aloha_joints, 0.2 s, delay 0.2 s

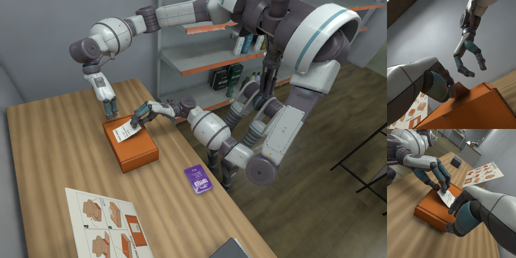R joints 74 51 -60 94 98 -71 -58, 678 -208 914, 0 -2 -100, -1 100 -2, 27, tips 21 34 153, 30 81 155, 6 82 154. L joints 43 19 -75 110 -69 -79 84, 601 -106 897, 86 4 -50, -50 -2 -86, 0, tips 22 -51 152, 29 -67 153, 6 -68 154. Torso joints 502. Base. Camera 804 499 1562, -46 -51 -73, -83 54 14
[0.745, 0.326, -1.305, 1.918, -1.196, -1.383, 1.469, 0.00, 0.022, -0.051, 0.152, 0.029, -0.067, 0.153, 0.006, -0.068, 0.154, 1.298, 0.882, -1.054, 1.640, 1.717, -1.242, -1.010, 0.23, 0.021, 0.034, 0.153, 0.030, 0.081, 0.155, 0.006, 0.082, 0.154, 0.502, 0.000, 0.000, 0.000]

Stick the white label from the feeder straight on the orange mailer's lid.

[0.742, 0.331, -1.309, 1.912, -1.202, -1.378, 1.482, 0.00, 0.023, -0.057, 0.150, 0.029, -0.062, 0.151, 0.005, -0.065, 0.152, 1.298, 0.882, -1.054, 1.640, 1.717, -1.242, -1.010, 0.23, 0.022, 0.034, 0.153, 0.030, 0.082, 0.155, 0.006, 0.082, 0.155, 0.502, 0.000, 0.000, 0.000]
